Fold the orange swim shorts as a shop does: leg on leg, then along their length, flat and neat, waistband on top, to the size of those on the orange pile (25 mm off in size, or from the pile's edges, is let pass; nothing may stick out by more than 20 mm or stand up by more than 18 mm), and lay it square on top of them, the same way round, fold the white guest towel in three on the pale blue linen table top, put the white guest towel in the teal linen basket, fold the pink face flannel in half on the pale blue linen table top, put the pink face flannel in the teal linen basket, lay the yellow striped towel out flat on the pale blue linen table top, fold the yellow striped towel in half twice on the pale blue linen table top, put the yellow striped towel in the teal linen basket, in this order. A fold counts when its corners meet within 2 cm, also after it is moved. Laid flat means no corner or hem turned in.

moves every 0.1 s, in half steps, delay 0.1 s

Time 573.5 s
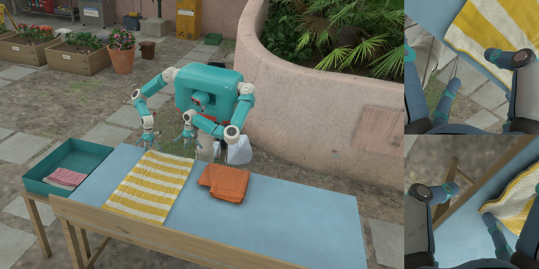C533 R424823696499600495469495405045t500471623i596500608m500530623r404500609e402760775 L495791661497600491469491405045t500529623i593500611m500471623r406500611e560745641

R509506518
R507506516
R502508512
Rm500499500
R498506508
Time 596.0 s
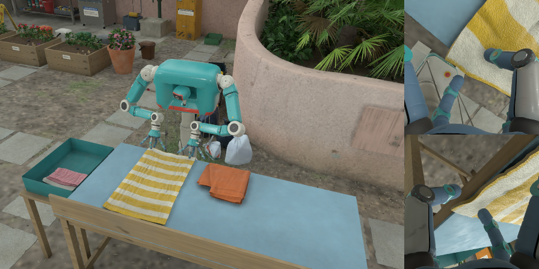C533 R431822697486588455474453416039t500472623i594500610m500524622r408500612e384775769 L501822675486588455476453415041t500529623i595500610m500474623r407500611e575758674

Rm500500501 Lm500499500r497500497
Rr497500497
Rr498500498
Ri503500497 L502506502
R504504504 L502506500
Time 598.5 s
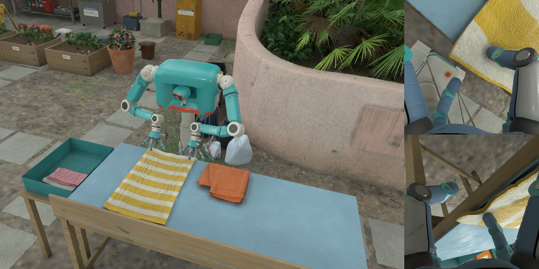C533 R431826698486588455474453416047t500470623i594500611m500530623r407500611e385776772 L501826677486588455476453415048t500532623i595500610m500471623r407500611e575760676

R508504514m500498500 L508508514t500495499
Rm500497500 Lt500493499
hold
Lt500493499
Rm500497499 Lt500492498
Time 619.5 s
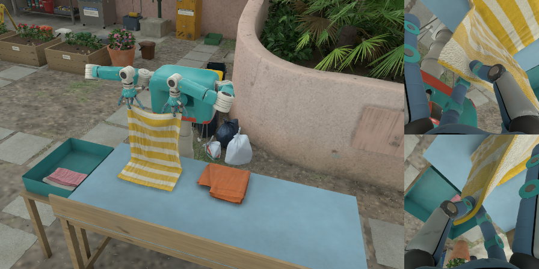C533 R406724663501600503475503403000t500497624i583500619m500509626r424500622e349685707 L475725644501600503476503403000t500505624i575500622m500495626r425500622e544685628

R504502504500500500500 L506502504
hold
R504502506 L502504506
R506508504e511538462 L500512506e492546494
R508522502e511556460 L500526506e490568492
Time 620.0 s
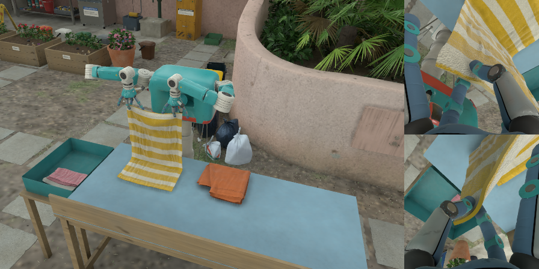C533 R405725663500600504475504403000t500497624i583500619m500509626r424500622e348686708 L476725644501600503476503403000t500505624i575500622m500495626r425500622e544685627

R506534502e511566460 L500538506e490578492
R506544504e509568464 L500546506e492578492
R506544504e509568464 L500546508e494576494
R506540504e509566464 L500542506e496570496
R506532502e511560466 L502536506e496562496
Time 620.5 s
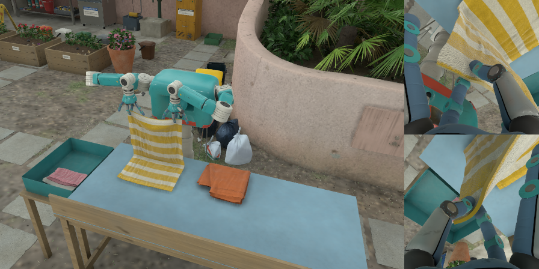C533 R405736663500600504475504403000t500497624i583500619m500509626r424500622e348698707 L476736644501600503476503403000t500505624i575500622m500495626r425500622e542700626

R506536502e511562466 L502540506e496564496
R506540504e509566466 L500542508e496566496
R506534504e509560466 L500536506e496560496
R506526504e511550468 L500528506500500500500e498550496
R506530504500500500500e509554468 L502532508e498556498
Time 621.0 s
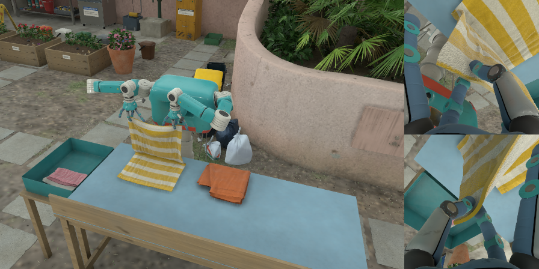C533 R405747663500600504475504403000t500497624i583500619m500509626r424500622e348710706 L476747644501600503476503403000t500505624i575500622m500495626r425500622e542713626

R506532504e509558468 L500534506e498558496
R506536502e509562468 L500538506e498562496
R506540502e509568468 L500542506e498566494
R506540504e507568468 L500544506e498568494
R506538504e507564468 L500540506e498564494
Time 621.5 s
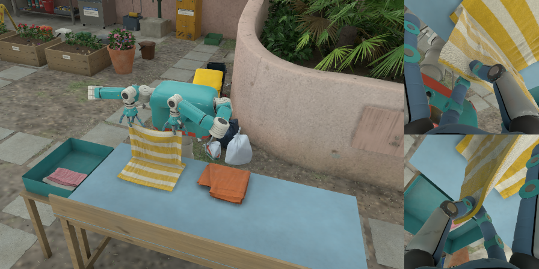C533 R405757663500600504475504403000t500497624i583500619m500509626r424500622e348721705 L476757644501600503476503403000t500505624i575500622m500495626r425500622e540725625

R506532504e507558470 L502534506e498558496
R506524504e509554470 L502526508e498552496
R506512504e509546470 L502514508e498542496
Re509532472 Le498530500
L500498506
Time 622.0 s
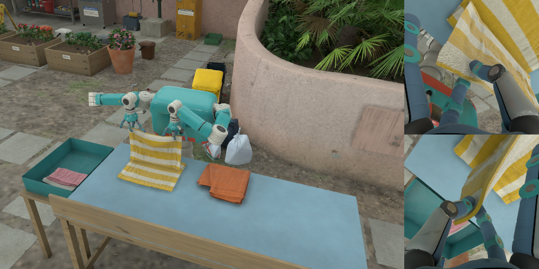C533 R405765663500600504475504403000t500497624i583500619m500509626r424500622e348731703 L476765644501600503476503403000t500505624i575500622m500495626r425500622e539736624

hold
hold
hold
hold
hold
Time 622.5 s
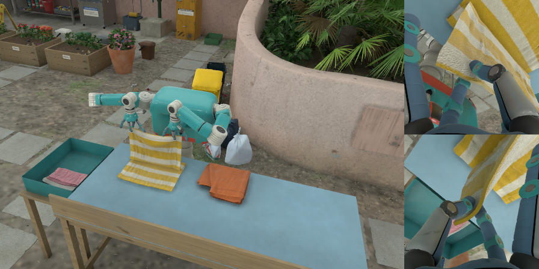C533 R405765663500600504475504403000t500497624i583500619m500509626r424500622e348731703 L476765644501600503476503403000t500505624i575500622m500495626r425500622e539737624

hold
hold
hold
hold
hold
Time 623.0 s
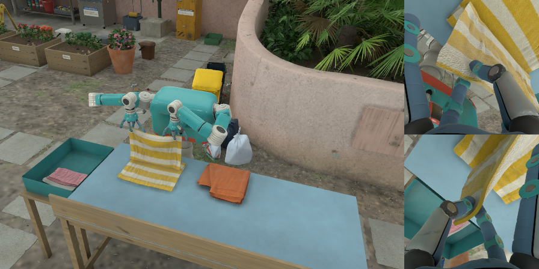C533 R405765663500600504475504403000t500497624i583500619m500509626r424500622e348731703 L476765644501600503476503403000t500505624i575500622m500495626r425500622e539737624

hold
hold
hold
hold
hold
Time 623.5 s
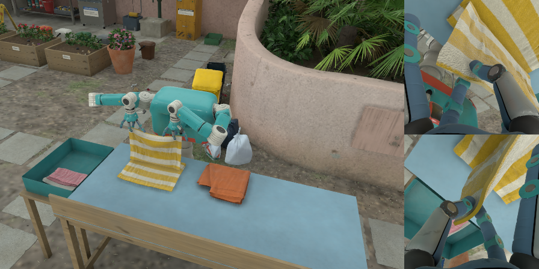C533 R405765663500600504475504403000t500497624i583500619m500509626r424500622e348731703 L476765644501600503476503403000t500505624i575500622m500495626r425500622e539737624

hold
R504486504e507520474 L500490506e506500500
R506474504e511500476 L500478506502500500500e508484498
R506466504502500498500e513480482 L500468506e510472500
R506462506e513478482 L502462508504500500500e510468504
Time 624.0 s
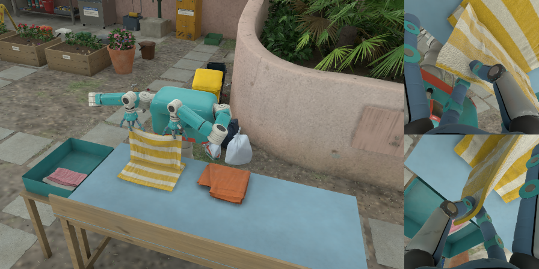C533 R405763663500600504475504403000t500497624i583500619m500509626r424500622e348729703 L476763644501600503476504403000t500505624i575500622m500495626r425500622e539734624

R506456506502500498500e515478480 L502458508504502500500e510464506
R506452508504500498500e517478477 L502454508504502500500e508466506
R508450508504500498500e517478475 L502452508504500500500m500537468e506464510
R508452510504500498500e519478475 L502452510506500500500e506464510
R508458510504500498500e517482475 L504458512506502500500e504470510
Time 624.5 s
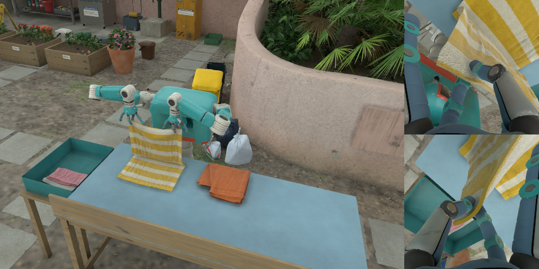C533 R405751664501600507475507403000t500497624i583500619m500509626r424500622e350718707 L476752644502600507475507403000t500505624i575500622m500496626r425500622e542719627

R508462512504500498500e517490471 L504464512504502500500e502478508
R508468512504500498500e515496468 L504470512504500500500e498488506
R508476512504502498500e513498470 L504476512506500500500e496498502
R510484514506502498500e513500470 L504486512506502500500e494506498
R511490516506500498500e511504470 L504492514506502498500e494510496
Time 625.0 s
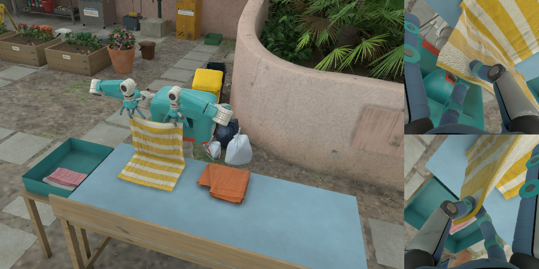C533 R406742666503599511474512404000t500497624i583500619m500509626r424500622e352711709 L477742646503599512475512404000t500505624i575500622m500496626r425500622e545708632

R511496520510500496500 L507498520510502498500e494512494
R513500528514502496500 L509502524514502498500e494520490
R515506534514502496500 L511508530516502497500e492528486
R517508537514502496500 L513512532516502495500e491536482
R517510537514502496500 L513512534514502496500
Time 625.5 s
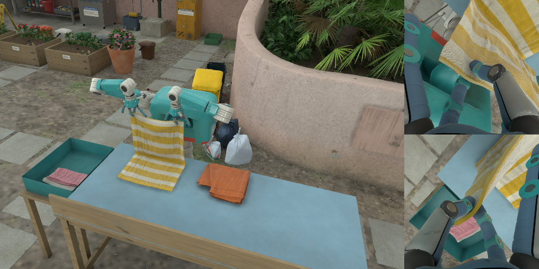C533 R408742672506598521473522406000t500497624i583500619m500509626r424500622e352710710 L479742651506597522473523406000t500506625i575500622m500496626r425500622e546706632

R515512536514500496500 L511514532514502496500
R513514530512500496500 L509518528512502498500
R513518524508502496500 L509522522508502500500
R513528520 L509530520
R511534516 L507536518
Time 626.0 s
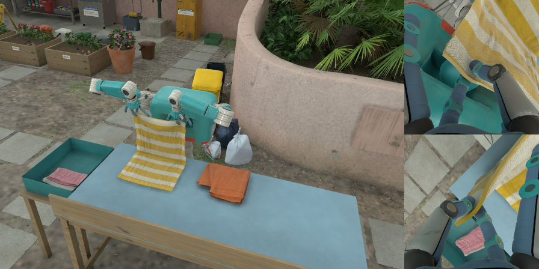C533 R411746680510594532473534410000t500497624i583500619m500509626r424500622e351712712 L482747658510594533473534410000t500506625i575500622m500496626r425500622e546710630

R508538512 L504540512500500500500
R508538508 L502540508
R506536504 L500540504e496540486
R506534502 L500538504
R504534500 L500534502
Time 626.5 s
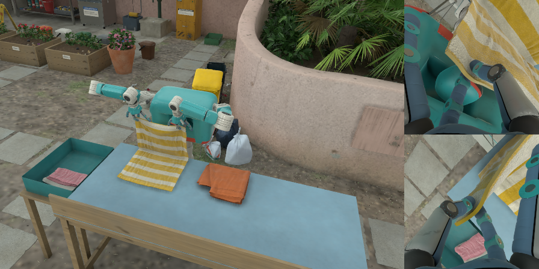C533 R412757682510594532473534410000t500497624i583500619m500509626r424500622e349715712 L483757660510594533473535410000t500506625i575500622m500496626r425500622e547715628

R504530498 L500532500
R506526498 L500530498
R506522498 L500526498
R504516498 L500520500
R504512498 L500514500
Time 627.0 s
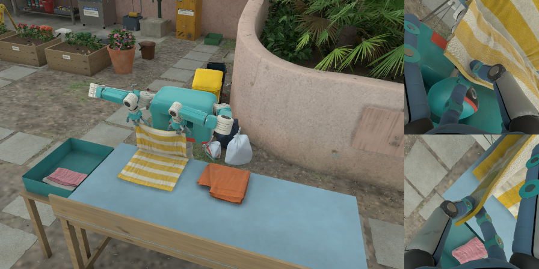C533 R412766681510594532473534410000t500497624i583500619m500509626r424500622e348719711 L482766658510594533473535410000t500506625i575500622m500496626r425500622e547721626

R504506500 L500508502
hold
hold
hold
hold
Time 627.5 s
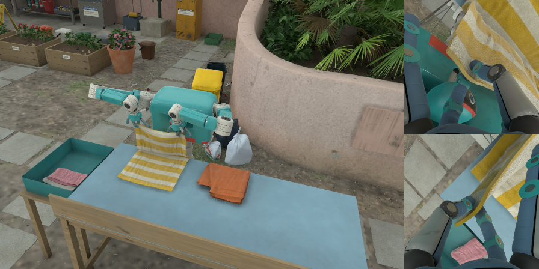C533 R411768680510594532473534410000t500497624i583500619m500509626r424500622e348720710 L482768658510594533473534410000t500506625i575500622m500496626r425500622e547722626

hold
L498498506
R504498502
hold
hold
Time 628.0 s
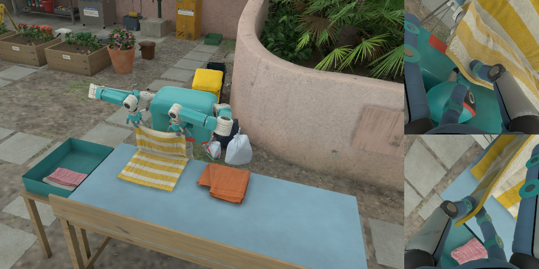C533 R411768680510594532473534410000t500497624i583500619m500509626r424500622e348720710 L482767658510594533473534410000t500506625i575500622m500496626r425500622e547722626

L500500504
hold
hold
R504500498 L498504498
R502506490 L496508492
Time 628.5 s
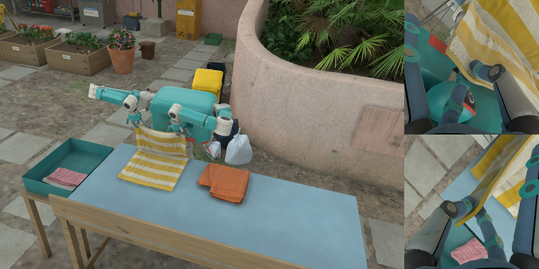C533 R411768680510594532473534410000t500497624i583500619m500509626r424500622e348720710 L482767658510594533473534410000t500506625i575500622m500496626r425500622e547722626

R499510482 L495514484
R497514478 L495516480
R497518476 L493518476e492526494
R495520472 L491522472
R495524466 L491526468
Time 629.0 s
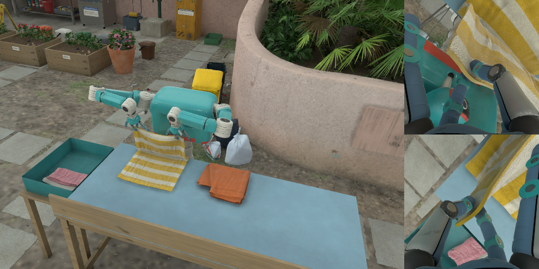C533 R410771674510594533473534410000t500497624i583500619m500509626r424500622e348722707 L480771652510594533473535410000t500506625i575500622m500496626r425500622e547724625

R495526462 L491530464
R493528462 L491530462
R493528462 L489530464
R493528464 L489532466
R495530464e520530447 L491532466498500500500
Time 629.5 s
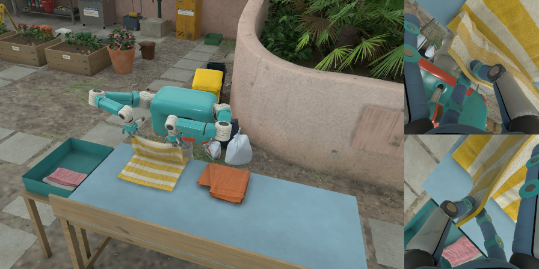C533 R406779664510594533473534410000t500497624i583500619m500509626r424500622e349727702 L477779642510594533473535410000t500506625i575500622m500496626r425500622e546730624

R495530464e522528447 L491532466
R495530464 L491532466
R493532464500500498500 L491534466
R493534464 L491536468e466530503
R495534466 L491536470
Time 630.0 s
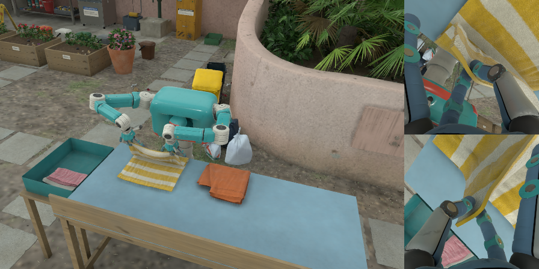C533 R404787653510594533473534410000t500497624i583500619m500509626r424500622e351731696 L475787631511594533473535410000t500506625i575500622m500496626r425500622e543735624

R495534466 L491536472500502502500
R495536468500500500500 L493538474
R495534466 L493534476500502500500
R495534468500500500500 L493536480500504500500
R495534468 L491536482500506500500
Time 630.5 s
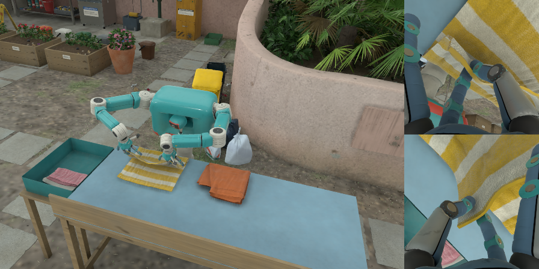C533 R401797643511594533473535410000t500497624i583500619m500509626r424500622e354736690 L472797622511593534473536411000t500506625i575500622m500496626r425500622e539740624

R495534468502500500500 L492536488502508500500
R497534470502498500500 L492534492502510500500
R499532476 L492532498502512500500
R503528480500496500500 L492528508
R505524484 L493524518500516500500
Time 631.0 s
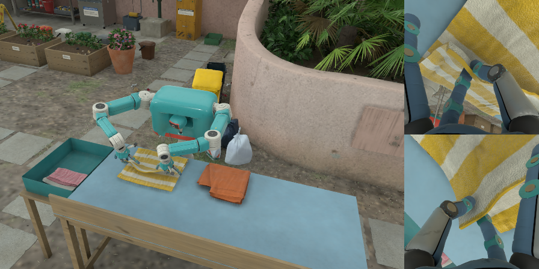C533 R398806634511593535473537411000t500497624i583500619m500509626r424500622e358742684 L469807612511593536473538411000t500506625i575500622m500496626r425500622e532746625

R508520490500494498500 L493520524
R510516496 L491516530502518502500
R510512500 L491512536
R514508506 L493506544502520502500
hold
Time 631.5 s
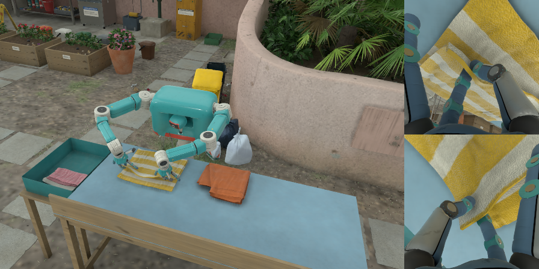C533 R396811628511593535473537411000t500497624i583500619m500509626r424500622e362746681 L468812606512593536474538411000t500506625i575500622m500496626r425500622e527750627

hold
L494496556
R516498513502492500500
hold
L494496556
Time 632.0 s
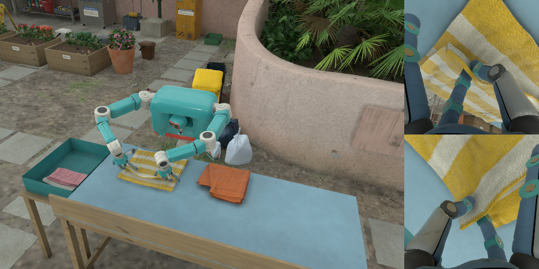C533 R396812628511593535473537411000t500497624i583500619m500509626r424500622e362746680 L468812606512593536474538411000t500506625i575500622m500496626r425500622e527750627

L494496558
hold
R518500515
hold
hold
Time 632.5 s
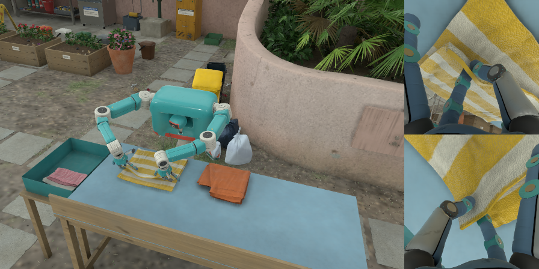C533 R396812628511593536473537411000t500497624i583500619m500509626r424500622e362746680 L467812606512593536473538411000t500506625i575500622m500496626r425500622e527750627

R518502513 L494498552
R516504511 L494502550
R516508507 L494506548500520504500
R516510505498494498500 L495508546
R516512505 L495508544498520502500
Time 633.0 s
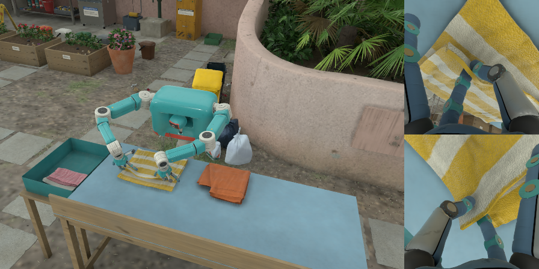C533 R396813627511593536473537411000t500497624i583500619m500509626r424500622e363746679 L467813605511593536474537411000t500506625i575500622m500496626r425500622e526750628

R514512506 L493508546
R516512505498492500500 L492508548500522504500
R518512505 L492510550498522504500
R520512507 L490510554
R520514509498492498500 L488510554498522504500
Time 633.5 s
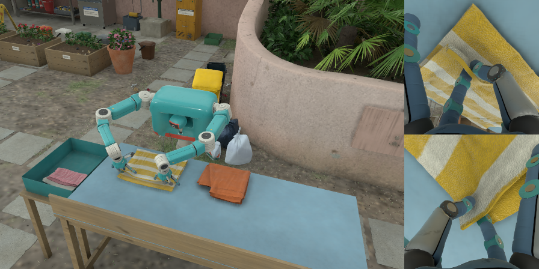C533 R395816624511593534472535411000t500497624i583500619m500509626r424500622e364748678 L467816601510594533475534410000t500506625i575500622m500496626r425500622e525751628

R522512511 L488508556
R524506513 L488504560
R524502515
L488498566
hold
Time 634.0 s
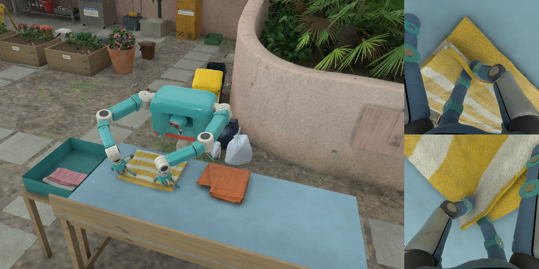C533 R394819622511594533471535411000t500497624i583500619m500509626r424500622e365750678 L467819599509595531475532409000t500506625i575500622m500496626r425500622e524753629

hold
hold
hold
hold
R525500519 L488496568
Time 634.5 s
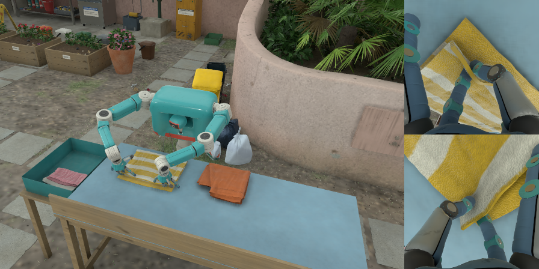C533 R394819622511594533471534411000t500497624i583500619m500509626r424500622e365750678 L467819599509595531475532409000t500506625i575500622m500496626r425500622e524753629

hold
hold
L488496570502524502500
hold
Rt500522483i503500498m500465472r498500499 Lt500477483i502500499m500533473r498500499
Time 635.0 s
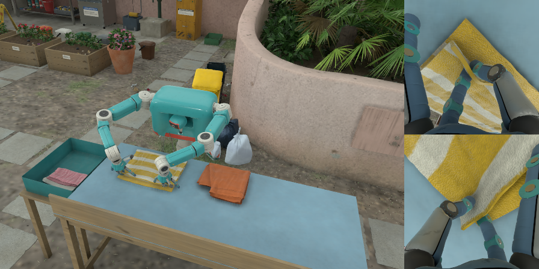C533 R394819622511594533471534411000t500497624i583500619m500509626r424500622e365750678 L467819598509595531475532409000t500506625i575500622m500496626r425500622e524753629

R527498517t500507492i504500497m500481486r491500495 Lt500491491i510500495m500515487r491500495
R527496517498488498500t500490498i509500494m500503496r486500492 L488494566500522504500t500509499i515500491m500491498r486500492
R527494517t500485500m500511498r484500490 L488492564t500514499i514500491m500485497r484500490
R524494515498490500500t500484501i508500494m500513499r487500491 Lt500514500i510500493m500484498r486500491
R524496513t500490501i505500496 L484494565500524502500t500508500i508500493m500488500
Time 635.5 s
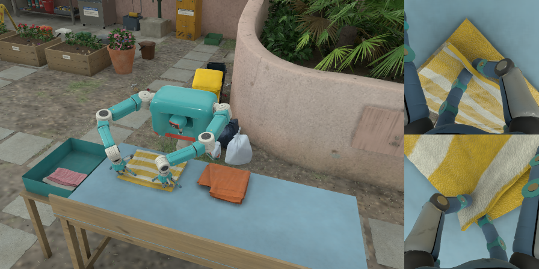C533 R394819622511594532471533410009t500489622i588500616m500511622r412500615e365750678 L468819598509595530475531408009t500513623i588500615m500490623r412500615e525752628

R524496513498490500500t500497500m500504501 L484494563t500502500m500495500
R524496513i503500497 L486494562500524504500
R522496511496490498500 L486494560498524504500t500499500i503500497r498500498
R524498509494490498500i504500497 L486494556496522504500
R522498507494490500500i504500497 L484494557496522504500i503500497m500500501
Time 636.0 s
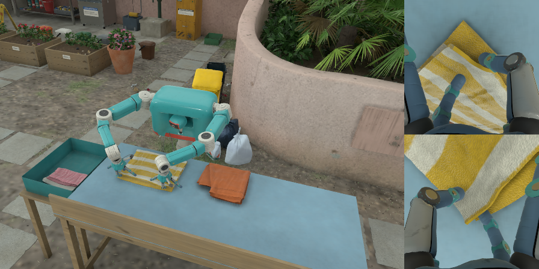C533 R394818620510595529471531410027t500479623i590500614m500520624r404500609e365749678 L467818597508596527475528408027t500520623i593500611m500480623r405500610e525752628

R522498503494490502500i503500497 L482496553494522504500
R522498499494488500500i503500497 L480496549492522504500
R522498499494488500500i503500497 L480496549492524506500
R524498499492490500500i503500497 L480498549494524506500
R526498499492490500500 L480498549494522504500
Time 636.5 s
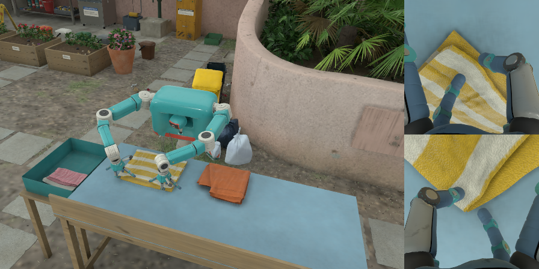C533 R392818616508597524470525408027t500480623i594500610m500520624r404500609e365749677 L466817593506598519474520406027t500520623i592500612m500480624r405500610e525750628

R526496499492488500500 L478496551494522504500
R526494501492488502500 L478494555492522506500
R528490505492488502500 L480490555492522504500
R528484507492488502500 L480484553492522504500
R526478509490490500500 L480478555494522504500e455500519
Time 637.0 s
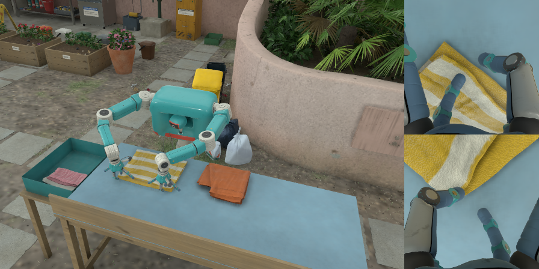C533 R391817611505599516470517406027t500480623i596500608m500520624r404500609e366748677 L465817588504599510474511404027t500520623i592500612m500480624r405500610e526749628

R526474511490492500500 L482474557494520504500
R527468517490492502500 L486470558496518504500
R529464521492492502500e525490477 L492470562498518502500
R529460527492492502500e519492481 L494464564498518500500
R529454531490494504500e514494488 L496458568498516500500
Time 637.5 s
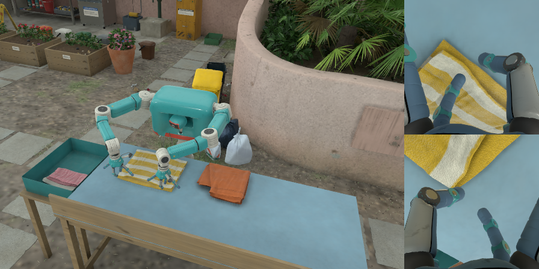C533 R391809610503600507469507405027t500480623i596500608m500520624r404500609e363742679 L465809586501600503474503403027t500520623i592500612m500480624r405500610e530743626

R529458533492494502500e515498484 L498460566500514500500
R525464529494494502500e519496479 L498466560500514500500
R521478521e525508471 L498480552500512500500
R516490515
hold
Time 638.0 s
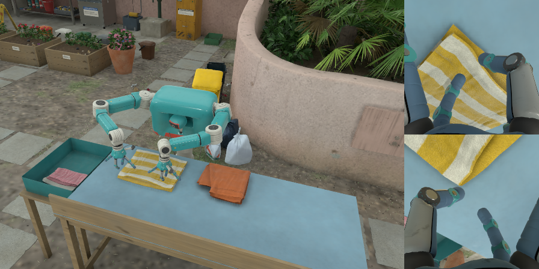C533 R394799614500600500469500405027t500480623i596500608m500520624r404500609e359736684 L465798591500600500474500403027t500520623i592500612m500480624r405500610e534736625

R510498508500498500500
R512500510
hold
hold
hold
